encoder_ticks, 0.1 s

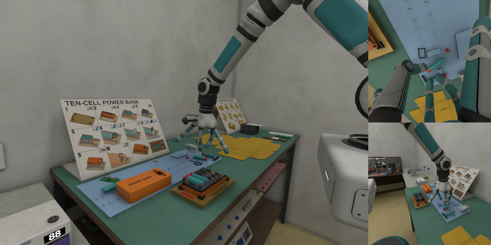R joints 17 29 109 -2 37 65, 562 -159 79, 8 -4 -100, 16 -99 6, 27, tips 0 -22 147, 111 -36 131, 12 18 147, -13 17 147, -112 -36 130. Torso joints 647. Base. Camera 221 526 305, 53 -83 -16, -84 -54 3
2243,2374,3293,2029,2466,2784,27,0,-22,147,111,-36,131,12,18,147,-13,17,147,-112,-36,130,647,0,0,2048

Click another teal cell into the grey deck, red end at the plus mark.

2260,2417,3272,2013,2430,2763,27,0,-22,147,113,-37,128,13,18,147,-12,17,146,-112,-36,130,647,0,0,2048
